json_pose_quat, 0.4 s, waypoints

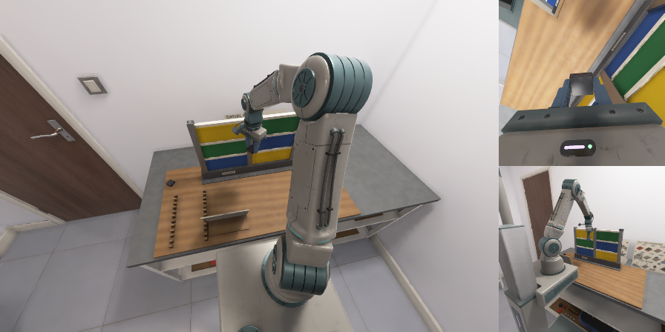R 545 11 331, 0 0 -100, 80 60 0, 37. Base. Head -11 49. Camera -1 135 854, 64 -13 -76, -20 -98 0
{"arm": {"position": [0.545, 0.011, 0.331], "rotation": [0.000, -0.450, -0.893, -0.003], "gripper": 0.037}, "base": [0.000, 0.000, 0.000], "head": [-0.199, 0.859]}

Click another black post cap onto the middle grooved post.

{"arm": {"position": [0.626, 0.002, 0.464], "rotation": [0.010, -0.635, -0.772, -0.007], "gripper": 0.027}, "head": [-0.197, 0.859]}
